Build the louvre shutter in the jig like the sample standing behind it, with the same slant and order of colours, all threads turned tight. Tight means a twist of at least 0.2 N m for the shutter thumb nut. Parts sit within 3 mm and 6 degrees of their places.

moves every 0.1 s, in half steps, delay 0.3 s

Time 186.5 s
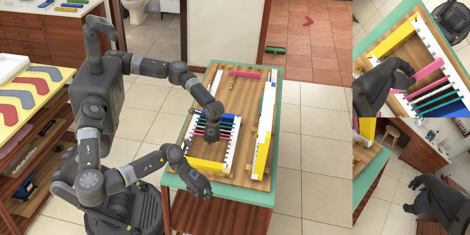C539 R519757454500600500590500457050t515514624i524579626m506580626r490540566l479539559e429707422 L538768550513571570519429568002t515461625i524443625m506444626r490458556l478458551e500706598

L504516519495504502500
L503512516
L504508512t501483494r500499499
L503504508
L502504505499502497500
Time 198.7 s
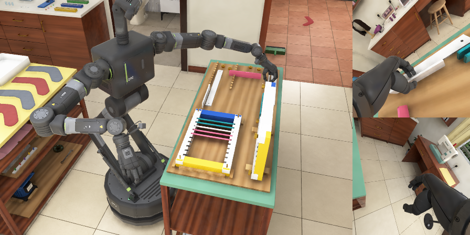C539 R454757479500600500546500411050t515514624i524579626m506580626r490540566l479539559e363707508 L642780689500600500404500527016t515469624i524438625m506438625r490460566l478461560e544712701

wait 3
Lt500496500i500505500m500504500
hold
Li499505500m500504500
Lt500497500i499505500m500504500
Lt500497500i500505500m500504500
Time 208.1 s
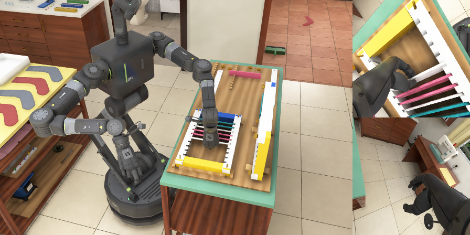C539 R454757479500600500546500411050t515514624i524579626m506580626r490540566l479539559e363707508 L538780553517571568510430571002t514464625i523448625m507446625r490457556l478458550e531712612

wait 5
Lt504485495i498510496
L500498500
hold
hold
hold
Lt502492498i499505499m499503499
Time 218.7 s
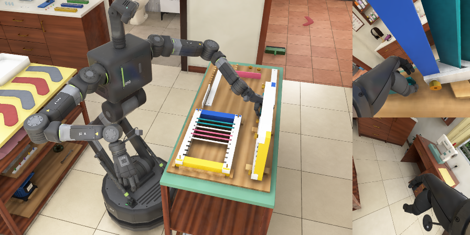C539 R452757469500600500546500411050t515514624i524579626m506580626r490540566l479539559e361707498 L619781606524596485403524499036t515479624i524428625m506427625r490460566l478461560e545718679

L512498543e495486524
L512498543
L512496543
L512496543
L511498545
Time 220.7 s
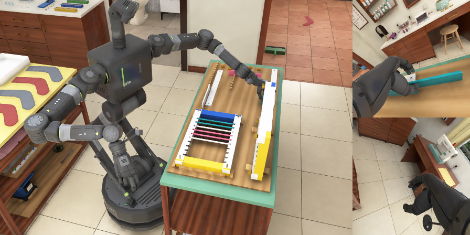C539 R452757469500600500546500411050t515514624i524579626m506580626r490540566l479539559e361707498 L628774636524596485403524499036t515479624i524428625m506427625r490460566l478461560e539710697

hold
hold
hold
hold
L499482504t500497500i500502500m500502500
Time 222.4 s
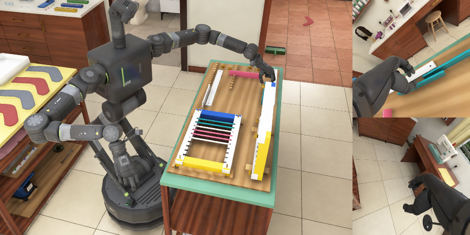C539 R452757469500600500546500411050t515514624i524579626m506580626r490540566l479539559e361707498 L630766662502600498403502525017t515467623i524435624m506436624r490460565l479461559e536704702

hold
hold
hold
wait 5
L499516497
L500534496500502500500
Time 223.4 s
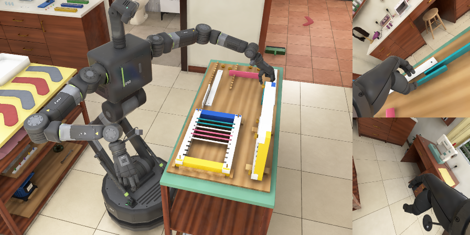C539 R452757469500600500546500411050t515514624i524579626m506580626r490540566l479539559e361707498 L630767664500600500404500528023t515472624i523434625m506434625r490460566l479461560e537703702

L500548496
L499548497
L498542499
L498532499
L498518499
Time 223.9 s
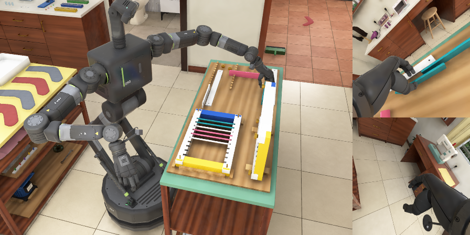C539 R452757469500600500546500411050t515514624i524579626m506580626r490540566l479539559e361707498 L630774663500600500404500529023t515472624i523434625m506434625r490460566l479461560e537705701

hold
hold
hold
hold
hold
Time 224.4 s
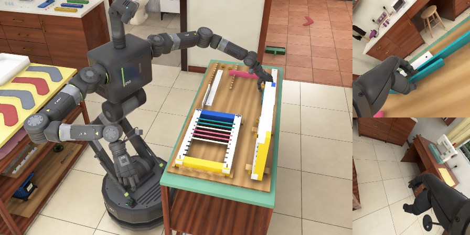C539 R452757469500600500546500411050t515514624i524579626m506580626r490540566l479539559e361707498 L630780663500600500404500529023t515472624i523434625m506434625r490460566l479461560e538707699

hold
Lt500494500i500505500m500505500
hold
Li500506500m500505500
Lt500495500i500506500m500505500
Lt500496500i500506500m500505500
Lt500495500i500506500m500505500
Lt500495500i500506500m500505500
Lt500500499i500502500m500505500
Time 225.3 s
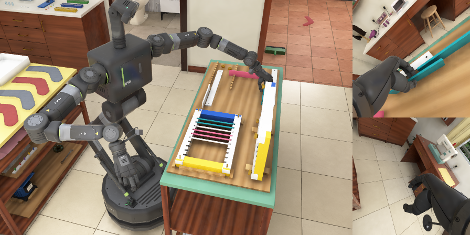C539 R452757469500600500546500411050t515514624i524579626m506580626r490540566l479539559e361707498 L630780663500600500404500529010t515466624i523440626m506440625r490460566l479461560e538707699

Lt500494497i499504498m500502498r500500499l500500499
Lt501487495i499506497m499504497r500500497l500500497
Lt502481494i498507497m499505497l501500497
Lt502483494m499506496r500500497
L498486499t502484495m500507497r500500497l501499498
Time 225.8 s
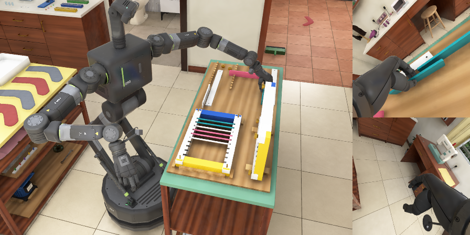C539 R452757469500600500546500411050t515514624i524579626m506580626r490540566l479539559e361707498 L630780663500600500404500529004t515465625i524446626m507446626r490460566l479461560e538707699

L498468499t502485495i499508497l501500498
L500450500r500500497l500500498
L499442497r500500497l500500498
L499438497
L497436497m499508496r500499497l500499498
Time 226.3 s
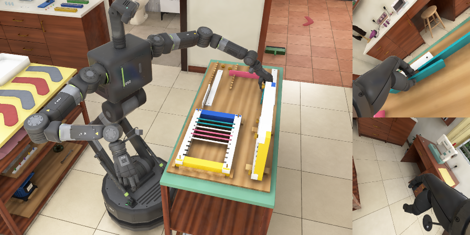C539 R452757469500600500546500411050t515514624i524579626m506580626r490540566l479539559e361707498 L630778663500600500404500529002t515462624i523445626m507445625r490460561l479460555e538707700

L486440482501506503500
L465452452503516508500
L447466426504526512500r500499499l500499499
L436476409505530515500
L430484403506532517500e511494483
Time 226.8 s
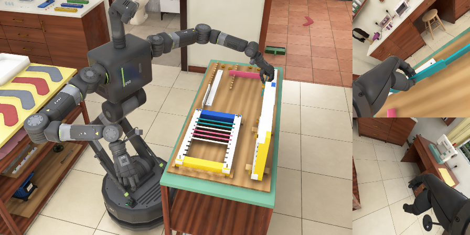C539 R452757469500600500546500411050t515514624i524579626m506580626r490540566l479539559e361707498 L629763662499600500405499530002t515462624i524445626m507445625r490459557l479459552e536703703

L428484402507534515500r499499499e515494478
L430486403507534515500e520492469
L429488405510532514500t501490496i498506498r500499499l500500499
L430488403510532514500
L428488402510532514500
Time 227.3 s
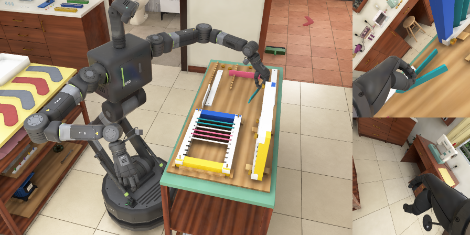C539 R452757469500600500546500411050t515514624i524579626m506580626r490540566l479539559e361707498 L613757641489599506416487552000t516456623i523448625m506449623r490458556l478458552e538701700

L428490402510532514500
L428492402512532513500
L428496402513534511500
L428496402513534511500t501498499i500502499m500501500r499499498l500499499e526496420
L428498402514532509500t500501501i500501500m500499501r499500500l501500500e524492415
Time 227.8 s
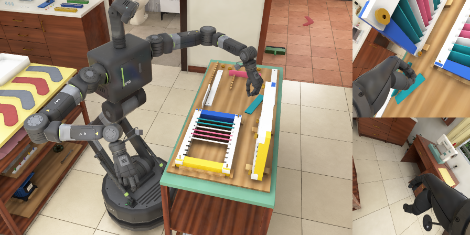C539 R452757469500600500546500411050t515514624i524579626m506580626r490540566l479539559e361707498 L596755618480596519435473571000t515456622i523448625m506449623r490457556l478458551e544701689

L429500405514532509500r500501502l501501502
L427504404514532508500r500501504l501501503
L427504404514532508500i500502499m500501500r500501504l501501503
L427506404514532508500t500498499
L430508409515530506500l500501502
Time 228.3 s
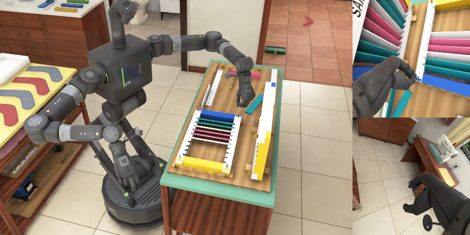C539 R452757469500600500546500411050t515514624i524579626m506580626r490540566l479539559e361708498 L578755594480591536460459582000t515458624i523448625m506448624r490458556l478459551e550701669

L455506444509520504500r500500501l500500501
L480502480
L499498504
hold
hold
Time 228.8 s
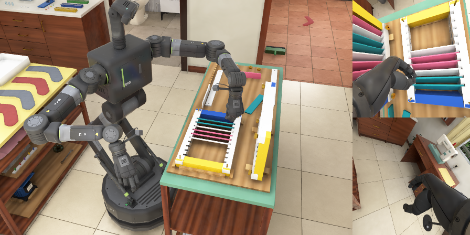C539 R452757469500600500546500411050t515514624i524579626m506580626r490540566l479539559e361707498 L562756572486585551484447583000t515458623i524448625m506448625r490458560l478460554e550702644

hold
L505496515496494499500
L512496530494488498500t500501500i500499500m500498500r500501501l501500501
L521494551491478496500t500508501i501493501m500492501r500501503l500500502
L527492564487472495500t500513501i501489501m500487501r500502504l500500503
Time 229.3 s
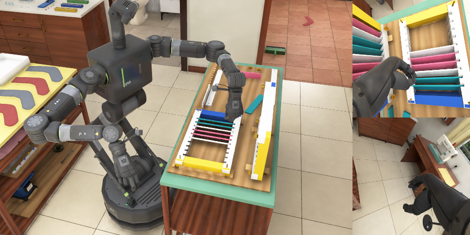C539 R452757469500600500546500411050t515514624i524579626m506580626r490540566l479539559e361707498 L562756572486585551485447583000t515458623i524448625m506448625r490458560l478460555e550702644

L534492573485468494500t500513501i500488501m500489501l500500502
L537494576484468492500i499492500m500493500r500500502l500500502
L541496573484466492500r500500502
L545498573486466491500t500501500
L550502570486466491500r500500501l501501501e482496576
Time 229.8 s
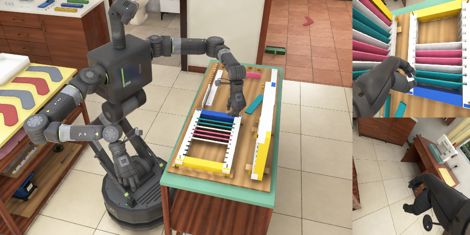C539 R452757469500600500546500411050t515514624i524579626m506580626r490540566l479539559e361707498 L567755584480589541467455583016t515469624i524438626m506437625r490460564l478460557e551703660

L555504568487466489500l501501501e479496571
L561506566487468489500e478500562
R499498502 L565510565490468488500e479502554
L573512562490466488500e480502546
L577514561490466486500e485502535
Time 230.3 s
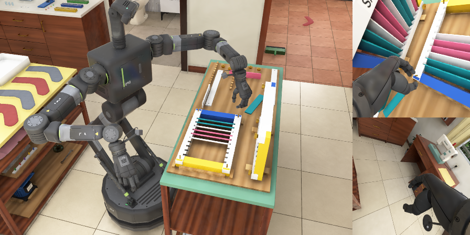C539 R452757469500600500546500411050t515514624i524579626m506580626r490540566l479539559e361707498 L579756601479595523441469574023t515472624i523435626m506434625r490460566l479461559e547702681

L582516559490466486500
L586520556491466484500
L591522554493466485500
L592522552493468485500
L586520545495472485500
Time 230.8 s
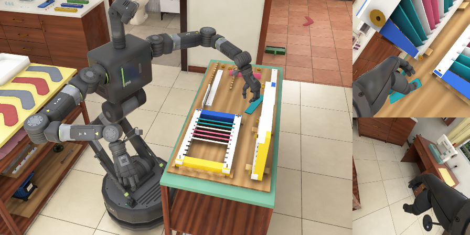C539 R452757469500600500546500411050t515514624i524579626m506580626r490540566l479539559e361707498 L597759615485598509419483556023t515472624i523435626m506434625r490460566l479461559e543703691

L577520540497474486500
L561514530498480489500
L542510520499486491500
L520502510500492494500
L505500504
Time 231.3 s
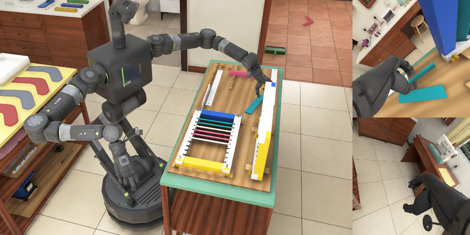C539 R452757469500600500546500411050t515514624i524579626m506580626r490540566l479539559e361707498 L620765628496600501406496534023t515472624i523435626m506434625r490460566l479461559e543706690

hold
hold
hold
hold
hold
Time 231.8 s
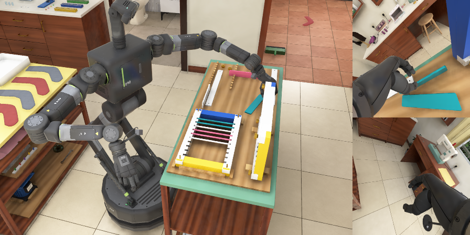C539 R452757469500600500546500411050t515514624i524579626m506580626r490540566l479539559e361707498 L626767630500600500404500527023t515472624i523435626m506434625r490460566l479461559e544707689

L500516500
L499536502e502504494
L497550501
L500548500
L498544499
L499532502
L497518501
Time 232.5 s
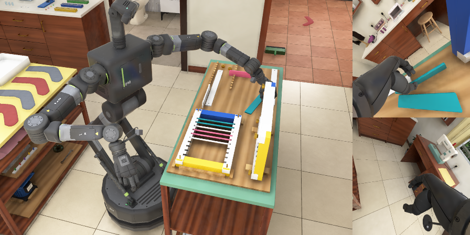C539 R452757469500600500546500411050t515514624i524579626m506580626r490540566l479539559e361707498 L626774630500600500404500527023t515472624i523435626m506434625r490460566l479461559e544708688

L498504499
hold
hold
hold
hold
hold
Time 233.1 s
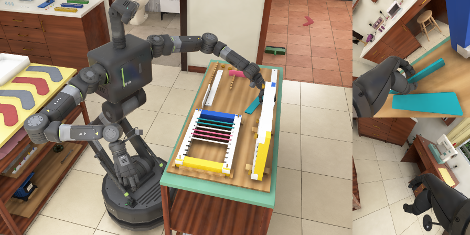C539 R452757469500600500546500411050t515514624i524579626m506580626r490540566l479539559e361707498 L625780630500600500404500527023t515472624i523435626m506434625r490460566l479461559e544711686

Lt500495500i500506500m500505500
hold
Lt500495500i500506500m500505500
Lt500495500i500506500m500505500
Lt500495500i500506500m500505500
Lt500495500i500506500m500505500
Lt500495500i500506500m500505500
Lt500500499i500502499m500505500
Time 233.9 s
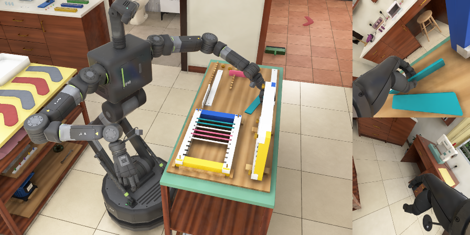C539 R452757469500600500546500411050t515514624i524579626m506580626r490540566l479539559e361707498 L625780630500600500404500527011t515467624i523442626m506440625r490460566l479461559e544711686

Lt500497499i500504498m500501499
Lt501490497i499506498m499502498r500499499l500500499
Lt502483495i498508498m499504497r500500497l500500497
Lt502481494i497509497m499507497l501500497
L500488500i497510496r500500497
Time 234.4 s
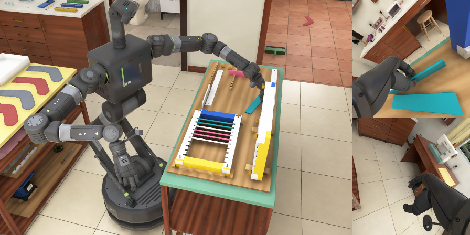C539 R452757469500600500546500411050t515514624i524579626m506580626r490540566l479539559e361707498 L625780630500600500404500527004t515466625i524446626m507446626r490460566l479461559e544711686

L500470500i498511496r500500497l501499498
L500452500l500500498
L497442501m500508496r500500497l500500498
L497438501r500500497l500500498
L496436499499502502500
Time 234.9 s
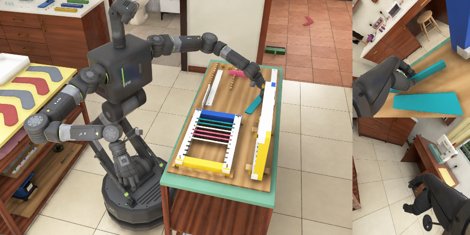C539 R452757469500600500546500411050t515514624i524579626m506580626r490540566l479539559e361707498 L626778630500600500404500527002t515463625i524447626m506445625r490460562l479460556e544710687

L480442486500508504500r500499498l500499498
L453452467501516509500
L429464452504524512500
L413476441505530515500r500499499l500499499e502484501
L405484434507534515500
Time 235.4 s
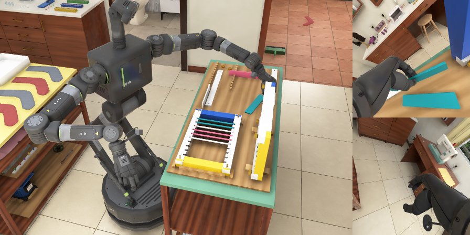C539 R452757469500600500546500411050t515514624i524579626m506580626r490540566l479539559e361707498 L624764629499600500404499529002t515463625i525447626m507445625r490460558l479460553e544706689

L406486432507536515500
L406486432509536516500r499499499
L406486432509534516500
L405488430511534517500
L407488429511534515500
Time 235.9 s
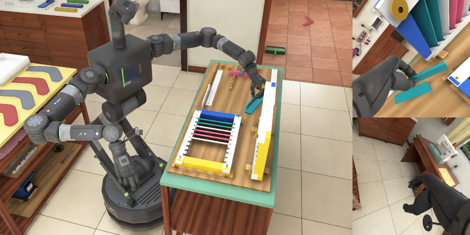C539 R452757469500600500546500411050t515514624i524579626m506580626r490540566l479539559e361707498 L603758615488599507415487552002t515463625i525447626m507445625r490459557l478458551e544703689

L410490427512536513500e519494443
L413492424512536513500e519494432
L416496423514536514500t504482494i496510496r500499499e518494424
L421498421515536512500
L427502423515536510500
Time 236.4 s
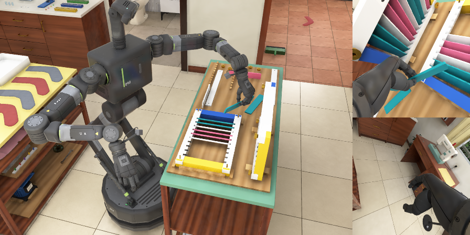C539 R452757469500600500546500411050t515514624i524579626m506580626r490540566l479539559e361708498 L580755598480596521437471572002t515463625i525447626m507445625r490458556l478458551e547703680

L430502420514536509500
L434504419514534508500
L435506418516536508500
L441510418517536506500e486496385
L446512417516534504500
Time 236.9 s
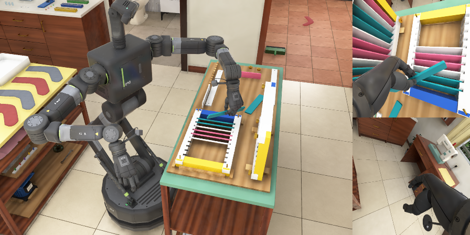C539 R452757469500600500546500411050t515514624i524579626m506580626r490540566l479539559e361707498 L561755579480590539465456583002t515463625i523447626m506445625r490457556l478458551e551703658

L448512416516534502500
L448514416516536502500
L448516416516536502500
L448516416517536500500
L453518422516534497500
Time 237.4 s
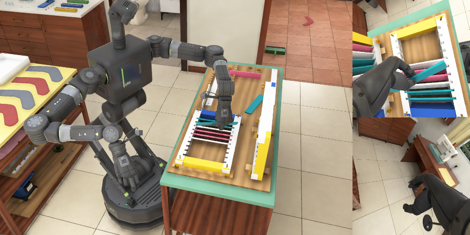C539 R452757469500600500546500411050t515514624i524579626m506580626r490540566l479539559e361708498 L547758558490582556492443582002t515463625i523447626m506445625r490457556l478458551e546703629

L457524428516532497500
L469532447511524498500
L482536474
L495530496
L503516503
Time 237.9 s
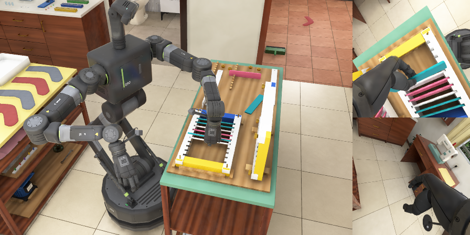C539 R452757469500600500546500411050t515514624i524579626m506580626r490540566l479539559e361707498 L536762538509572568516431571002t515463625i523447626m506445625r490457556l478458551e527705598

L501502503
hold
hold
hold
hold
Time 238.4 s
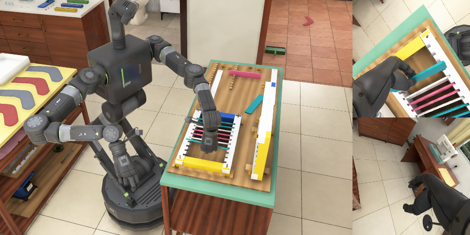C539 R452757469500600500546500411050t515514624i524579626m506580626r490540566l479539559e361708498 L534768535513571569519430568002t515463625i523447626m506445625r490457556l478458551e520708592

hold
hold
L500498504
L500498506
L502498507
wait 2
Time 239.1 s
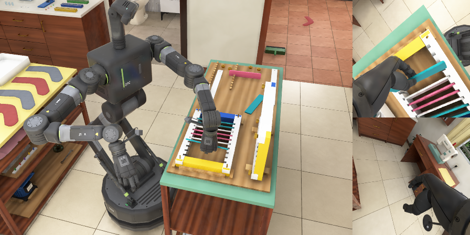C539 R452757469500600500546500411050t515514624i524579626m506580626r490540566l479539559e361708498 L533768535513571569519430568002t515463625i523447626m506445625r490457556l478458551e520708592

hold
L500502506497496497500
L499508508495492496500
L501512513493492495500e526500523
L503514514494494498500
L505512515496496499500
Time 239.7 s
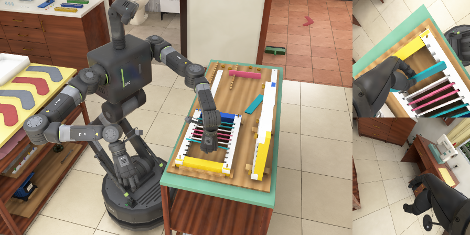C539 R452757469500600500546500411050t515514624i524579626m506580626r490540566l479539559e361708498 L534769535513571569518430569002t515463625i523447626m506445625r490457556l478458551e521708593

L506510513498498499500
L505506510
L505504508499502497500
L503506508499504497500
L500506511498504495500
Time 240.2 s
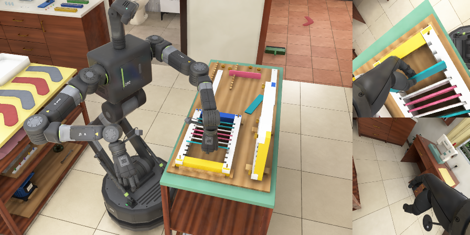C539 R452757469500600500546500411050t515514624i524579626m506580626r490540566l479539559e361707498 L534772538511573567513432572002t515463625i523447626m506445625r490457556l478458551e527709598

L499510515
L501514520499504497500
L505520526
L504524529499502497500
L506524530
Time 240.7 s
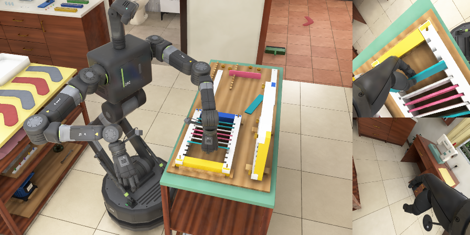C539 R452757469500600500546500411050t515514624i524579626m506580626r490540566l479539559e361707498 L535774540515574566513432573002t515463625i523447626m506445625r490457556l478458551e529710601

L503522527
L502512518500502500500
L501504509
hold
hold
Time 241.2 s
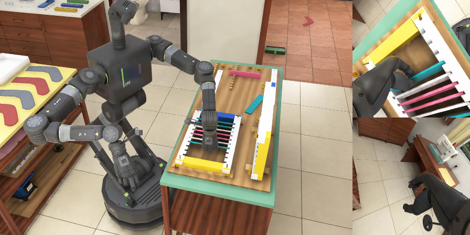C539 R452757469500600500546500411050t515514624i524579626m506580626r490540566l479539559e361707498 L537780546517574565513432573002t515463625i523447626m506445625r490457556l478458551e533713607

hold
hold
hold
L501498503
L504498501
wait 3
